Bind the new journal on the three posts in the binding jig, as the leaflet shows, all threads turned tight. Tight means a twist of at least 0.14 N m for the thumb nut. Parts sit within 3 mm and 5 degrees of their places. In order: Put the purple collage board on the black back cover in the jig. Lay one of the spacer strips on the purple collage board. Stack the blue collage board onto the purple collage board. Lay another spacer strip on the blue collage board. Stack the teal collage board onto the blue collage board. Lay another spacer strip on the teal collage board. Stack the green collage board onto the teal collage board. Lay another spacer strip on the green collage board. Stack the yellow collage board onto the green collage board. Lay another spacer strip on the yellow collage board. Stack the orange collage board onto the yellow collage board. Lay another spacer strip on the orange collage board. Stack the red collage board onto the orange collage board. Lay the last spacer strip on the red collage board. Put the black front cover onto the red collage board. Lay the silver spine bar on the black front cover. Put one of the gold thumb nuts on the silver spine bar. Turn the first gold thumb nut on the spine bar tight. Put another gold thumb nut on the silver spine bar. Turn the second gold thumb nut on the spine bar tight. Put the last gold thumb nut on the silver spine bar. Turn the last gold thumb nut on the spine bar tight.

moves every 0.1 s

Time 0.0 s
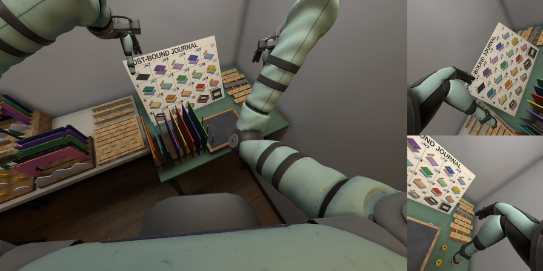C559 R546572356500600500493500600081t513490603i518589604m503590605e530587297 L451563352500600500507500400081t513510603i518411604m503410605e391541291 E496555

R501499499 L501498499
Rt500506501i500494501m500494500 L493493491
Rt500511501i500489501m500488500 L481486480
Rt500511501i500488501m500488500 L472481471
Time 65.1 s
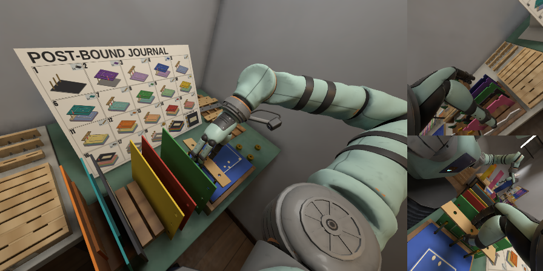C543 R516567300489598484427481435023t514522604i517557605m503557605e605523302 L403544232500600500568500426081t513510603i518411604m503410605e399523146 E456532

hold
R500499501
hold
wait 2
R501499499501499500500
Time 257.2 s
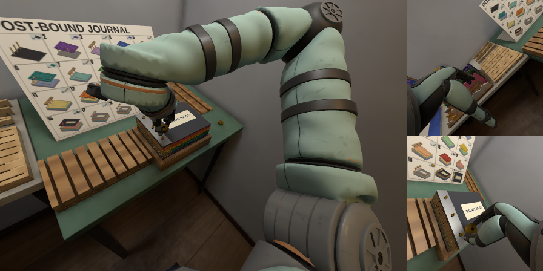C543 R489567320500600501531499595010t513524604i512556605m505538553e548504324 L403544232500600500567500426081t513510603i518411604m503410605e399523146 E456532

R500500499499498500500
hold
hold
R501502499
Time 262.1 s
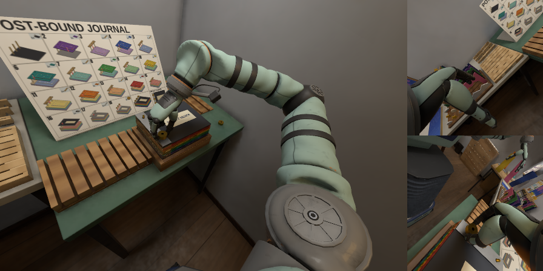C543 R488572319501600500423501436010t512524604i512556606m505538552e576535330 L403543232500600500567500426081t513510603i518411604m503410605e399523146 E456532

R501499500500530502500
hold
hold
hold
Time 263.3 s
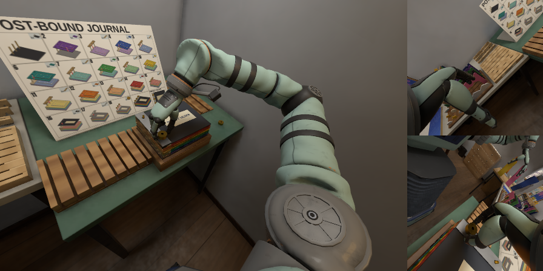C544 R489572319500600500441500419016t513521604i512560606m505538552e572537332 L403543232500600500567500426081t513510603i518411604m503410605e399523146 E456532

R500498499500447500500m500500501
R500498498501447500500i500500499m500499505e453494508
R500498497501447499500i500499499m500498506
R500498498501448499500m500499506
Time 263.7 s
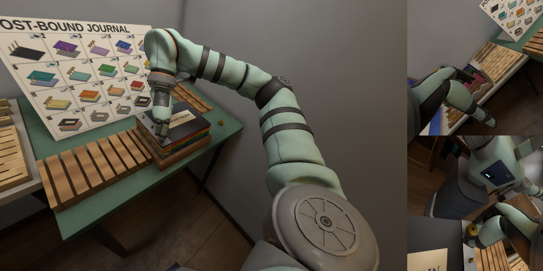C544 R489572319499600499518500402017t513519604i512561605m505537556e553536335 L403543232500600500567500426081t513510603i518411604m503410605e399523146 E456532

R500498499501448500500i500499500m500500505
R500498499501447500500
R501498498501447500500
R501498498502448500500m500500502
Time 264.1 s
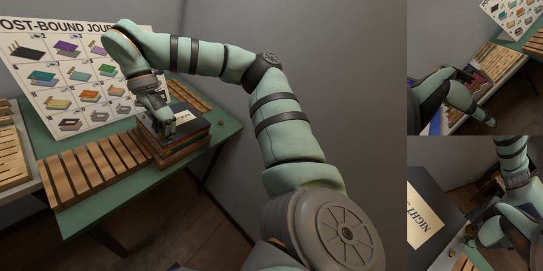C544 R488572319499600499583500444017t513519604i512560605m505536561e540524333 L403543232500600500567500426081t513510603i518411604m503410605e399523146 E456532

R501498499502448500500
R502498500501447500500
R502498500501447500500
R502498499501448500500
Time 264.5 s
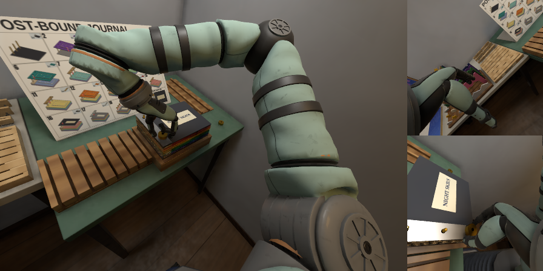C543 R489572319500600500598501521016t513519604i512560605m506536562e535511327 L403543232500600500567500426081t513510603i518411604m503410605e400523146 E456532

R501498499501448500500
R501499500500448500500
R502500500500448500500
R502500500500452500500
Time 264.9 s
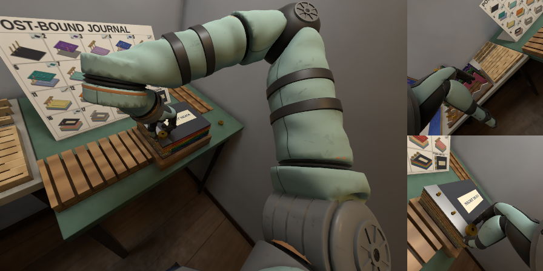C543 R489572319500600500553500585016t513519604i512560605m506536562e541505324 L403543232501600500567500426081t513510603i518411604m503410605e399523146 E456532

R502500499500471500500
R501499499500490501500
hold
hold
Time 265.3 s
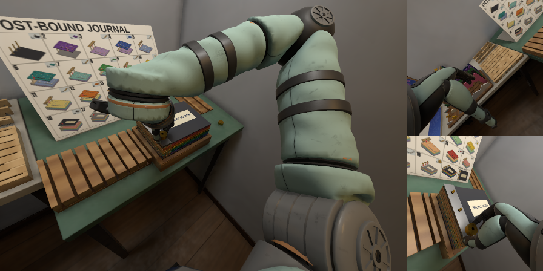C543 R488572319500600500528500596016t513519604i512560605m506536562e546505325 L403543232500600500567500426081t513510603i518411604m503410605e399523146 E456532

Rt500502500i500497500
R502498501500501500500t500505500i500495500
hold
R501499500500501500500t500504500i500495500
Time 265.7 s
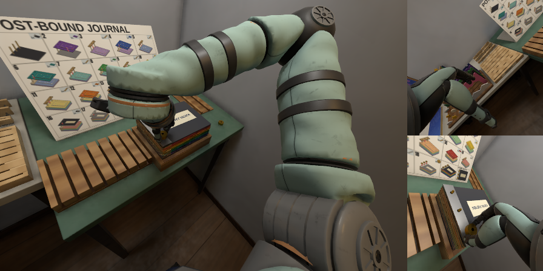C543 R489572319500600500529500596012t513521605i512557605m506536562e546505325 L403543232500600500567500426081t513510603i518411604m503410605e399523146 E456532

Rt500501500i500499500
Rt500505499i501494499m500500499
Rt501510497i502490497m500500497
R501499500500504500500t501513496i502487496
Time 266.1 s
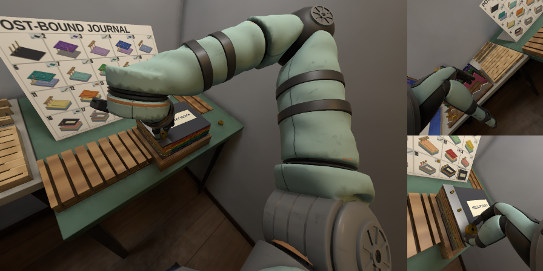C543 R489572319500600500531500595011t513522604i513555605m506536561e546505325 L403543232500600500567500426081t513510603i518411604m503410605e399523146 E456532

R501499500500522500500m500500497
R501499500500541500500t502513497m500500497
R500498499500550500500
R500498499500552500500m500500497
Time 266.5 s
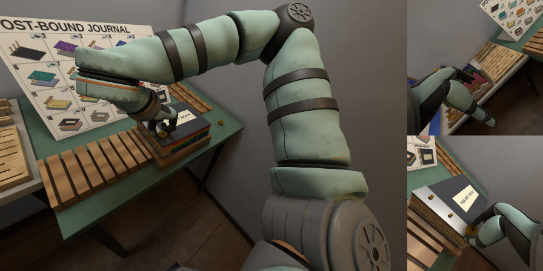C543 R489572319500600500580500560010t512523604i513555605m506536557e538506325 L403544232500600500567500426081t513510603i518411604m503410605e399523146 E456532

R501499499500552500500
R501499499500552500500e493521510
R501499500500552500500m500500498
R501499500500552500500e505522511
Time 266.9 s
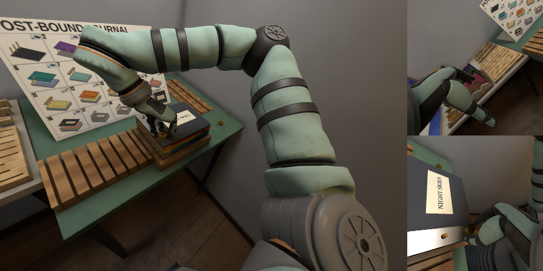C543 R488573319500600500599500484010t512523604i513555605m506536555e535514328 L403544232500600500567500426081t513510603i518411604m503410605e399523146 E456531

R501499500500552500500
R501499500500552500500m500501498
R501499500500552500500
R501499500500552501500
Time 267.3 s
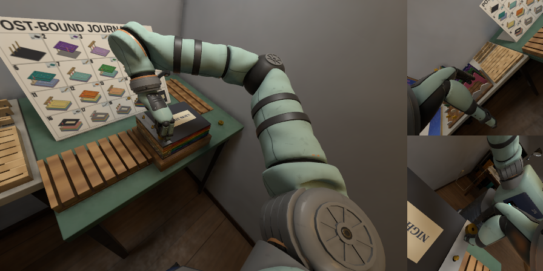C543 R488573319501600500558500418010t512524604i513555605m506537553e543526333 L403544232500600500567500426081t513510603i518411604m503410605e399523145 E456532

R501499500500552501500
R501499500500552501500
R501499500500552501500
R501499500500553501500
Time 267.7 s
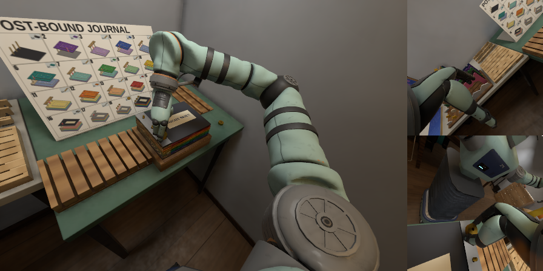C543 R488573319501600500482501402010t512524604i513555605m506537553e558535335 L403544232500600500567500426081t513510603i518411604m503410605e399523145 E456532

R501499500500553501500
R501498500500552501500
R501499500500552502500
R501499500500549502500
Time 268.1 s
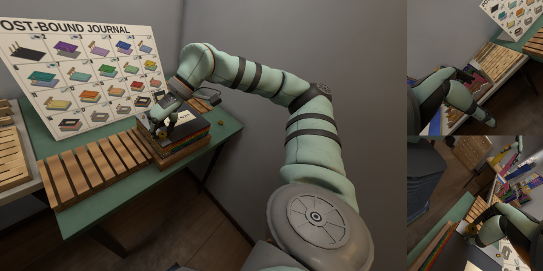C543 R488573319501600500417501444010t513524604i513556605m506537553e576533329 L403544232500600500567500426081t513510603i518411604m503410605e399523146 E456532

R501498499500530502500
R501498499501510501500
Rt502510497i501489497
Rt502506499i501493499
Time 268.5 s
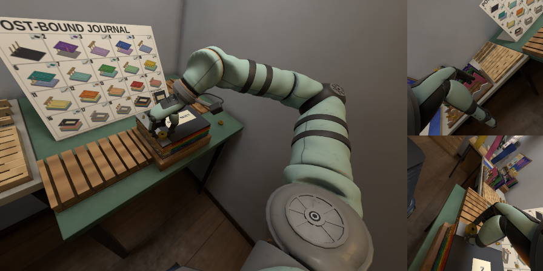C543 R488573319500600500408500460010t513523604i512555605m506537553e581531326 L403544232500600500567500426081t513510603i518411604m503410605e399523146 E456532

Rt501504499i500495499
Rt500501500i500498500
Rt499500500i500500499
Rt500499500i500501500
R501499500500496500500t500498500i500502500
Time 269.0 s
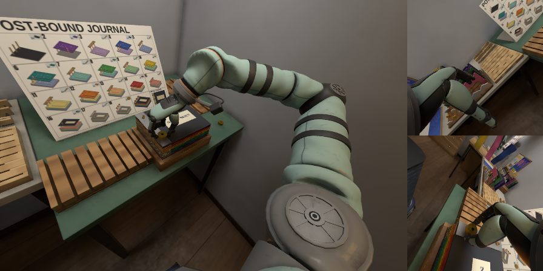C543 R488573319500600500409500459013t512522605i512557605m506537553e581531326 L403544232500600500567500426081t513510603i518411604m503410605e399523146 E456532

R501498500500478500500t500498500i500502500
R500497499500459500500t500498500e472510516
R500497499500449500500
R500498499500447500500m500500501
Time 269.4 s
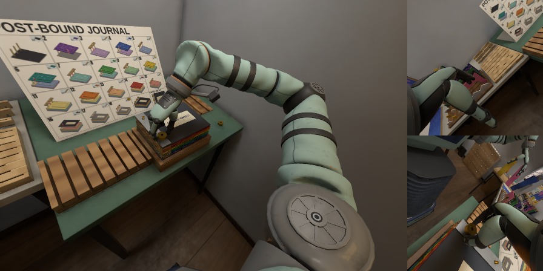C543 R488573320500600500441500419016t512520605i512559605m506537553e571535331 L403544232500600500568500426081t513510603i518411604m503410605e399523146 E456531

R500499498500447500500t500499500m500499505
R500499498501448500500
R501498498501448499500m500500505
R501498498501447499500m500500504
